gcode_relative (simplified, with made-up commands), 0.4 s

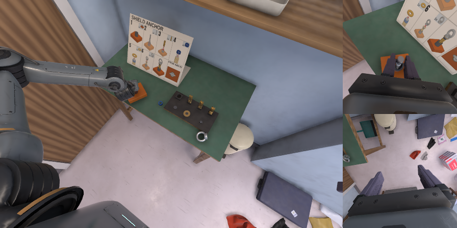R 448 -437 333, 1 1 -100, 1 -100 -1, 94. L 492 489 122, 54 51 -67, 69 -73 0, 26. Base. Head 33 66. Camera 210 32 771, 34 22 -91, 54 -84 0

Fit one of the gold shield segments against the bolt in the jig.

T2 G91 G1 X-0.3 Y-1.1 Z1.1 A0.0 B0.0 C0.0 S35.7
